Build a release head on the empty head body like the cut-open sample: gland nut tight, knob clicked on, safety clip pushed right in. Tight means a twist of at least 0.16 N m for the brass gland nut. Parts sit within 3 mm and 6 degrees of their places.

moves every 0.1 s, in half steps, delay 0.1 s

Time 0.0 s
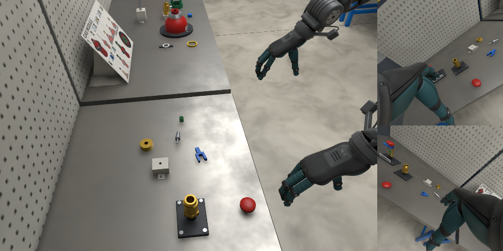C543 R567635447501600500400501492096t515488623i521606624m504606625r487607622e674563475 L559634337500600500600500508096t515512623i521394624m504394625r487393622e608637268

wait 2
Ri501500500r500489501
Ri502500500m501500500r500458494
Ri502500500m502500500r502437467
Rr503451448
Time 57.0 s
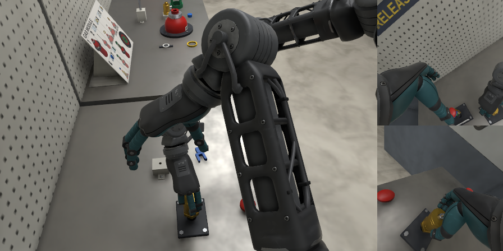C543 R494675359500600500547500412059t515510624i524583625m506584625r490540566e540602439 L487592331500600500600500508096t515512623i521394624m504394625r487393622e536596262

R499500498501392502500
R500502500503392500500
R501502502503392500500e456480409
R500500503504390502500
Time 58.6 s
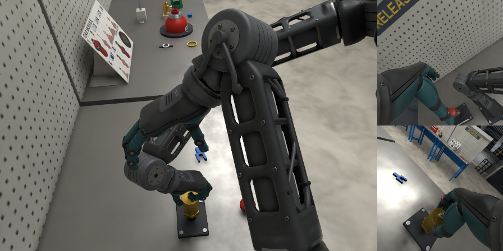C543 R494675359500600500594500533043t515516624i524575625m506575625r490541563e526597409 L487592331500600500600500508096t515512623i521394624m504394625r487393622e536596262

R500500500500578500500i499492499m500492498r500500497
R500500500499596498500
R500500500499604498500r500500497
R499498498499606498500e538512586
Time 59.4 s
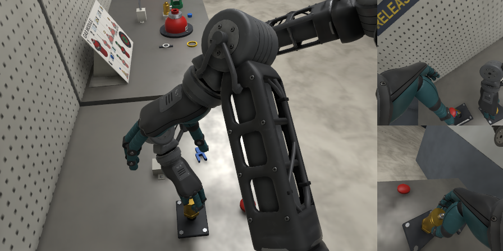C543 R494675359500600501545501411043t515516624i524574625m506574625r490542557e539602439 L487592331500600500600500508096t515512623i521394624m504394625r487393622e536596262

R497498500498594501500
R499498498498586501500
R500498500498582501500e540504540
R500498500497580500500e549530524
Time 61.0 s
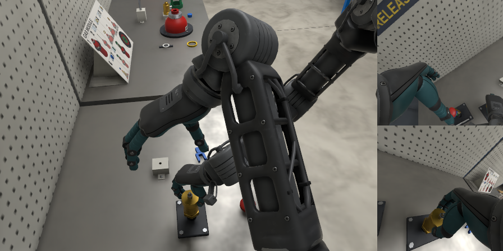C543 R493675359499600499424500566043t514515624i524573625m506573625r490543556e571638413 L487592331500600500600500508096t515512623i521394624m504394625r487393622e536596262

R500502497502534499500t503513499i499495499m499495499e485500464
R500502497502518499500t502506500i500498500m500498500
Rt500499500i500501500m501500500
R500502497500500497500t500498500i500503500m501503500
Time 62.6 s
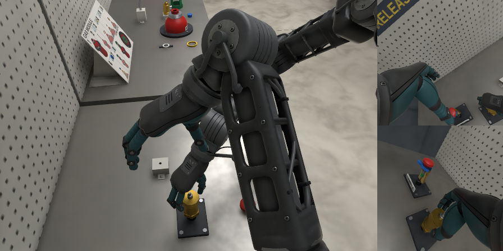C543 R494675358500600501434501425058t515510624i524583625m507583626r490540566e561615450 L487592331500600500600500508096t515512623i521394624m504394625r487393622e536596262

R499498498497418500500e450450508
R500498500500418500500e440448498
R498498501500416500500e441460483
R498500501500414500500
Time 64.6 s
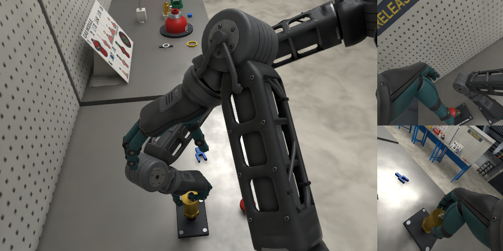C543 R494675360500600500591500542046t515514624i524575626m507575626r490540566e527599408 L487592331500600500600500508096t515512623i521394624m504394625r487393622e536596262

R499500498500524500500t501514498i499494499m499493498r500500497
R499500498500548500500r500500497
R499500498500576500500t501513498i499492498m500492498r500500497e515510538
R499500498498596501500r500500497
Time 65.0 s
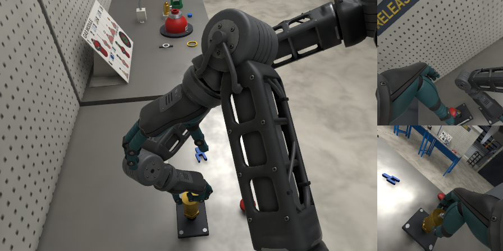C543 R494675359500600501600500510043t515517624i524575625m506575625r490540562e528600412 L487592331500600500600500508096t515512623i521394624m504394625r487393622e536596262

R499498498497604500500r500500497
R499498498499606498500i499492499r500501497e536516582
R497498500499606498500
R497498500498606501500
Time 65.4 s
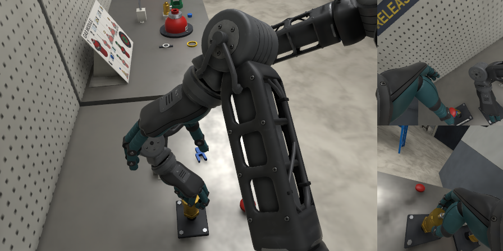C543 R494676359500600501578501437043t515517624i524575625m507574625r490541558e535604429 L487592331500600500600500508096t515512623i521394624m504394625r487393622e536596262

R497498500498606501500r500501498
R498498501497604500500e555502579
R497496500497598500500
R497498500498592501500
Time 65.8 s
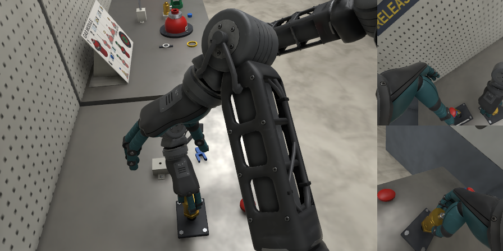C543 R494676359500600501513501401043t515517624i524575625m507574625r490542556e546605445 L487592331500600500600500508096t515512623i521394624m504394625r487393622e536596262

R499498498498586501500r500501499e546508541
R500498500497582500500e558536523
R500498500497582500500e562550508
R500498500500584500500
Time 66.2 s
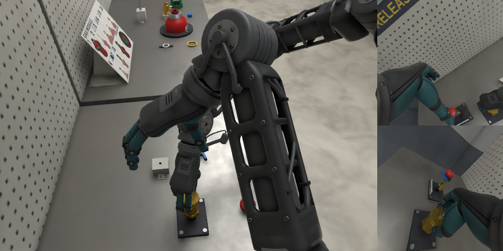C543 R494676359500600500453500412043t514516624i524574625m507574625r490543555e558611451 L487592331500600500600500508096t515512623i521394624m504394625r487393622e536596262

R500498500500584500500
R500500500500590500500
R500500500500598500500
R499500498500606500500
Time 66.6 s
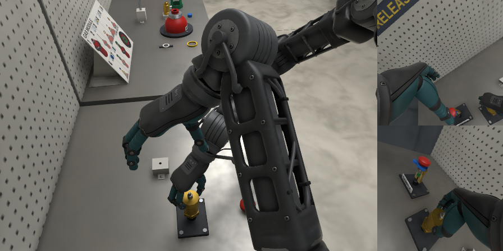C543 R494676359500600500408500460043t514516624i524574625m507574625r490543555e566622445 L487592331500600500600500508096t515512623i521394624m504394625r487393622e536596262

R499500498500608500500
R499500498502608499500
R500502500502606499500
R500502497502596499500t504514498m500495499e494534394
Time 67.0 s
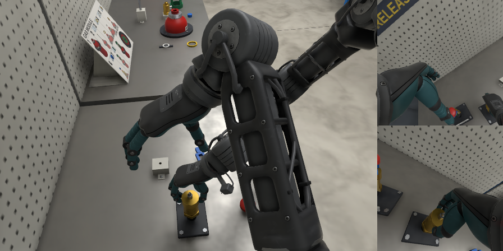C543 R493675359500600499407500537043t513515624i524573625m506573625r490543555e571635424 L487592331500600500600500508096t515512623i521394624m504394625r487393622e536596262

R500502497502582499500
R502502496502558499500
R502500496502536499500i499495499
R500502497500518497500t502507500i499497500m500498500
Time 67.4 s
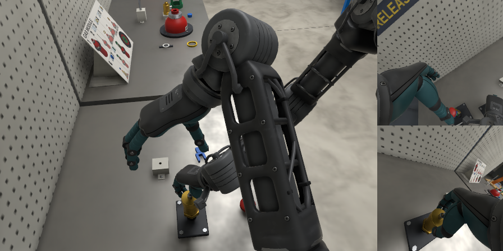C543 R494675359499600499433499574043t514516624i524573625m506573625r490543555e570638410 L487592331500600500600500508096t515512623i521394624m504394625r487393622e536596262

R499502496500508497500t500499500i500499500m500500499
Rt500497500i500502500m500502500
R500502497502494499500t500496500i500504500m500504500
R500500497502472499500t501494500i500509500m500509500r500499503
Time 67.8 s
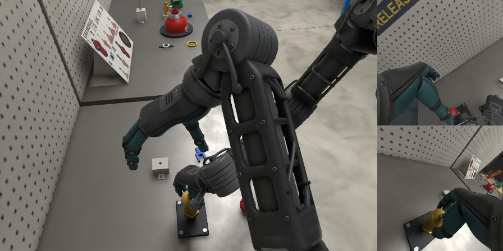C543 R493675358499600500434500575048t514512624i524576625m506576625r490543555e570639409 L487592331500600500600500508096t515512623i521394624m504394625r487393622e536596262

R502500499502444499500t501497500m500509500r500499505e502490565
R500500500500418500500t501499500m500505500r500499506
R500500500500402500500t501501500r500499506
R502498499500394500500r500499505e498454612
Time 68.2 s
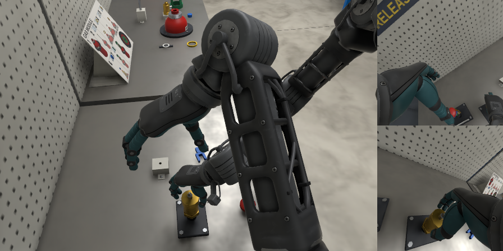C543 R493675358499600500405499530059t514510624i524583625m506584625r490541562e570635426 L487592331500600500600500508096t515512623i521394624m504394625r487393622e536596262

R502498499500392500500r500499504
R500498500500392500500
R502500499499392498500
R500498500499398498500
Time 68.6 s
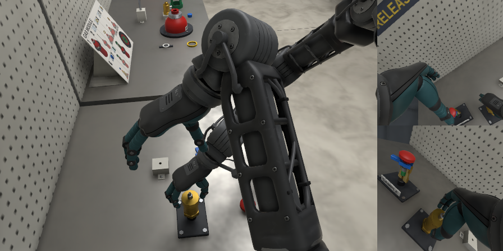C543 R494676358500600501412500453058t515510624i524583625m506583625r490540566e566622445 L487592331500600500600500508096t515512623i521394624m504394625r487393622e536596262

R498498501498408501500
R500498500498414501500e448436527
R500500500499418498500
R497498502499420498500e445452495
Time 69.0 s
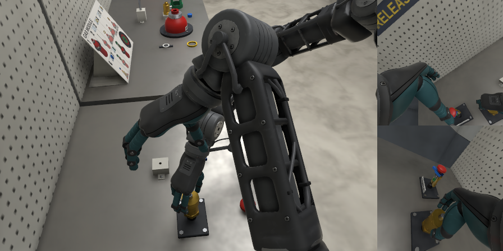C543 R494675359499600501458500409058t515510624i524583625m506583625r490540566e556609451 L487592331500600500600500508096t515512623i521394624m504394625r487393622e536596262

R499500498499418498500e445462480
R499500498500414500500
R502500499500410500500
R502500499500404500500
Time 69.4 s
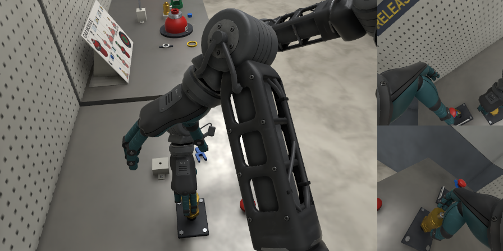C543 R494676359499600500519500402058t515510624i524583625m506583625r490540566e546605444 L487592331500600500600500508096t515512623i521394624m504394625r487393622e536596262

R502500499502398499500
R502500499502394499500e436488413
R502500499502392499500
R501498502503392500500
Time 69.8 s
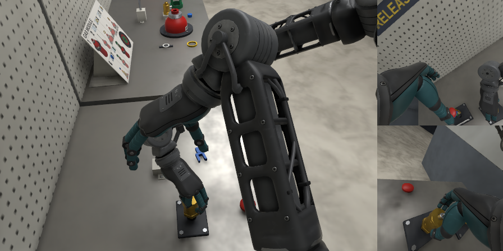C543 R494676359499600499582500443058t515510624i524583625m506583625r490540566e534604428 L487592331500600500600500508096t515512623i521394624m504394625r487393622e536596262

R501500502503392500500
R500500500503392500500
R498500501503398500500t500506500i500495500m500495500e474476435
R500500503504420502500
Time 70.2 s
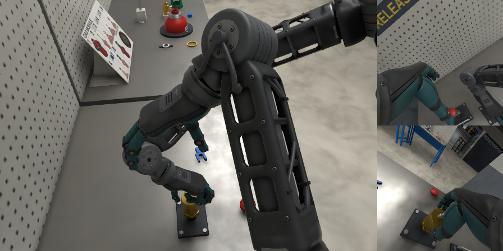C543 R494675359500600499598500517056t515511624i524582625m506582625r490540566e528600412 L487592331500600500600500508096t515512623i521394624m504394625r487393622e536596262

R498500504504448502500i500495500m500495500
R501500502503474500500t500504500i500495500m500495500
Rt500499500i500495500m500495500
Ri500495500m500495500
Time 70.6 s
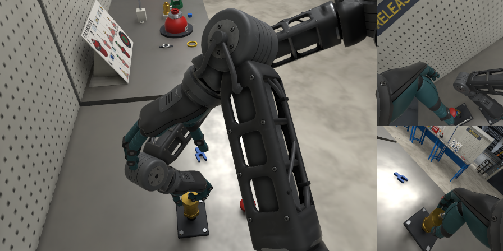C543 R494675359500600500591500541046t515515624i524575625m506576625r490540566e526598409 L487592331500600500600500508096t515512623i521394624m504394625r487393622e536596262

R500500500500500500500t499500500i499500500m500501500
Rt500507500i499499500m500499500r500500499
R499500498500504500500t501512499i499497499m500497499r500500497
R499502498500522500500t501514498i500494499m500494498
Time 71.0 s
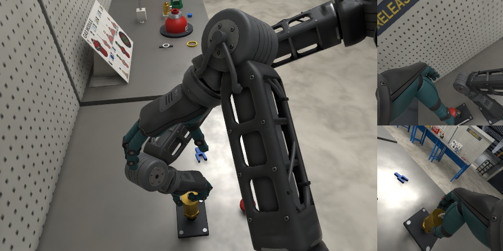C543 R494675359500600500592500540044t515516625i523575625m506576625r490541565e526598409 L487592331500600500600500508096t515512623i521394624m504394625r487393622e536596262

R500502497500546500500r500500497
R500502497500574500500t501513498i499492499m500492498r500500497
R500500497499596498500e519516555
R500500497497604500500r500500497
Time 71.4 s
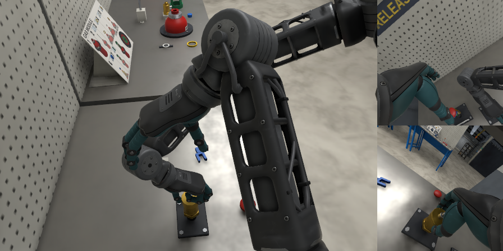C543 R494676359500600501600500491043t516517624i524574625m507575625r490541561e529601415 L487592331500600500600500508096t515512623i521394624m504394625r487393622e536596262

R499500498498606501500t500513498m499493499
R499500498499606498500r500501497e546516587
R497500500499606498500
R497500500497606500500
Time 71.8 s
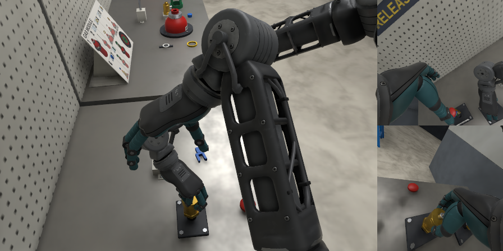C543 R494676359500600501564501423043t516517624i524574625m506574625r490541558e538605433 L487592331500600500600500508096t515512623i521394624m504394625r487393622e536596262

R497500500498604501500t499513498r500501498e555500581
R497498500498598501500
R496498498497590500500
R496500498497586500500e544508538
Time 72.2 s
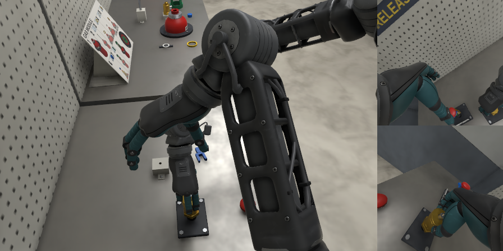C543 R494676359500600501497501400043t515516624i524574625m506574625r490542556e548604448 L487592331500600500600500508096t515512623i521394624m504394625r487393622e536596262

R498500497497584500500e555534523
R499500498498584501500e570564502
R497500500500588500500e578582482
R498500501500592500500
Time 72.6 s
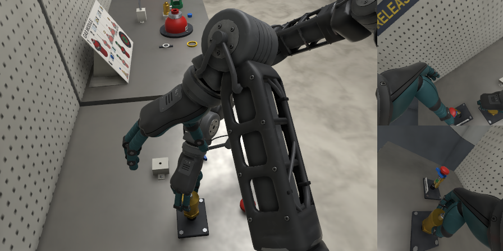C543 R494676358500600500439500421043t514516624i524573625m506574625r490542556e562616449 L487592331500600500600500508096t515512623i521394624m504394625r487393622e536596262

R497502502500598500500
R497502502500604500500
R498502501500598500500
R498502501500586500500
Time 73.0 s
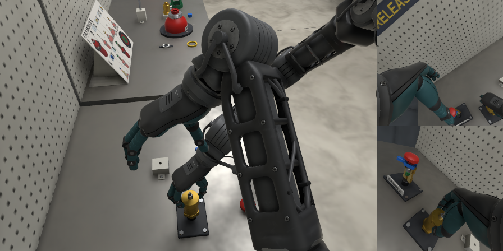C543 R494676358500600499402500481043t514516624i524573625m506574625r490542556e572630437 L487592331500600500600500508096t515512623i521394624m504394625r487393622e536596262

R498502501502568499500
R500502500503550500500t503514498i500495499r500501500
R501502502503530500500
hold
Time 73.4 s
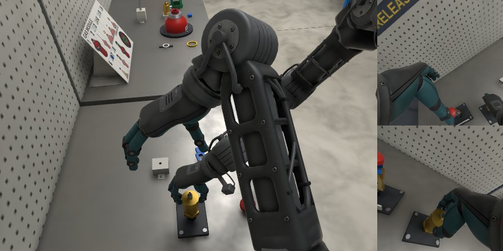C543 R494676358499600499402499519043t512516624i524573625m506575625r490543556e574636426 L487592331500600500600500508096t515512623i521394624m504394625r487393622e536596262

Rt506515498
hold
Rt507515498i498495499
R501502502502504499500t507525495i498490498m499488496r500500501
R501502502500508500500t507533492i497486497m499484495
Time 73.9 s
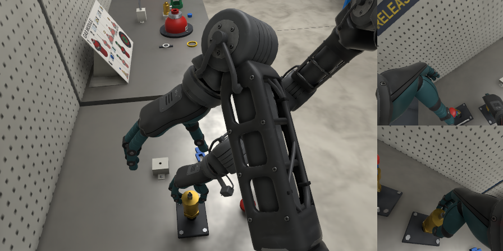C543 R494676358499600500402499520042t513516624i525573625m506575625r490543556e574636426 L487592331500600500600500508096t515512623i521394624m504394625r487393622e536596262

R501502502500516500500t507533491i497485496
R501502502500524500500i497484496m500483494r500500499
R500502500500532500500t507533491
R501502502499538498500
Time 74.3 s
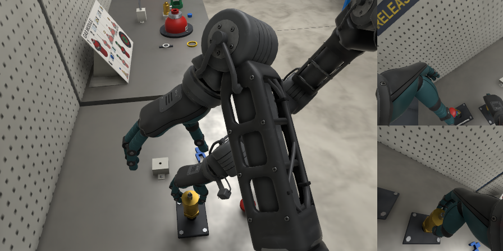C543 R494676358499600500405499532041t513517624i524573625m506574625r490543556e574638421 L487592331500600500600500508096t515512623i521394624m504394625r487393622e536596262

R501502502499538498500
R503502500502534499500
R503502500502530499500t511533490
R501502502500526500500
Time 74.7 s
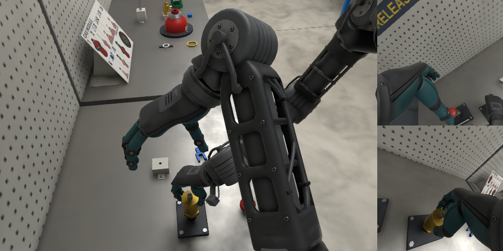C543 R493676358500600500416500555041t509518624i525572625m506575625r490543555e574640413 L487592331500600500600500508096t515512623i521394624m504394625r487393622e536596262

R502502503500518500500
Rt515533491m499481494
hold
Rt517533490i496484496
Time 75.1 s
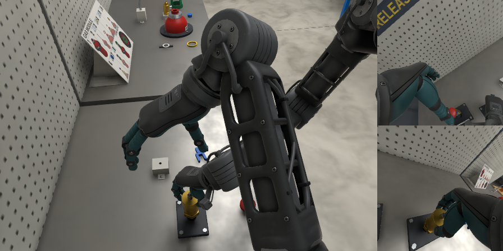C543 R493676358499600500421500561041t510518624i526572625m506575625r490543555e574640411 L487592331500600500600500508096t515512623i521394624m504394625r487393622e536596262

hold
R501502502
R499502498t514530492i496485496m499483495
R498502497t507514498i498493499m500492498
Rt500499500i500501500m501500500
Rt500498500i500503500m500502500
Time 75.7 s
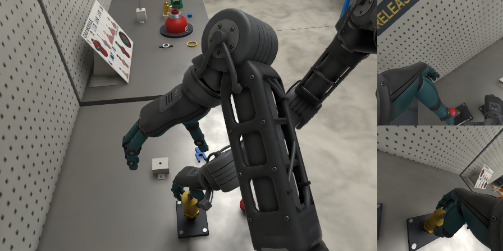C543 R493676358500600500421500562043t510516624i526572625m506576625r490543555e574640410 L487592332500600500600500508096t515512623i521394624m504394625r487393622e536596262

Rt501496500i500505500m500504500
Rt503490500i500512500m500512500r500499503
Rt504491500i498511500m500511500r500499505
Rt503496500i498506500m500504500r500499505
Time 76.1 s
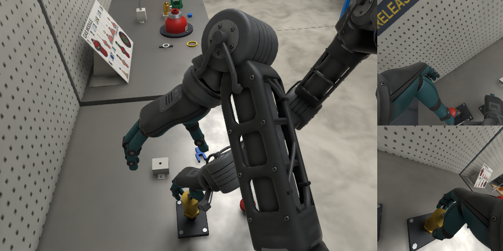C543 R493676357500600500422500563062t512508624i526584625m506586626r490542558e574640409 L487592331500600500600500508096t515512623i521394624m504394625r487393622e536596262

Rt502500500r500499506
Rt501502500r500499505
Rt501501500r500499504
Rr500499502
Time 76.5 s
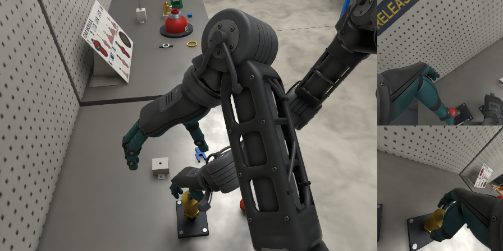C543 R493676357500600500422500563062t514508624i524585625m506585626r490541565e574640409 L487592331500600500600500508096t515512623i521394624m504394625r487393622e536596262

hold
hold
R503488500
R503474500e492496506
R512456504500498500500e494496512
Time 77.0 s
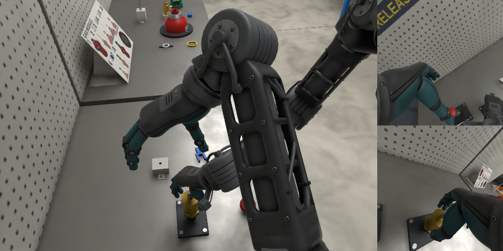C543 R494673357500600500422500563062t515508624i524585625m506585626r490540566e573640410 L487592331500600500600500508096t515512623i521394624m504394625r487393622e536596262

R529440507500494500500t500501500m500499500e503498518
R557448511502488499500e523502533
R580466517502482499500e544504552
R595494521500478500500e559500566
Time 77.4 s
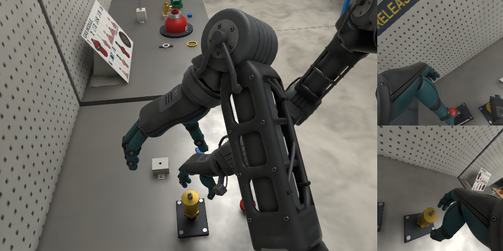C543 R504663360499600500417500556061t515509624i524585625m506585626r490540566e578640417 L487592331500600500600500508096t515512623i521394624m504394625r487393622e536596262

R600516520500476500500
R597534520502476499500
R591546519502478499500
R583556517500480500500
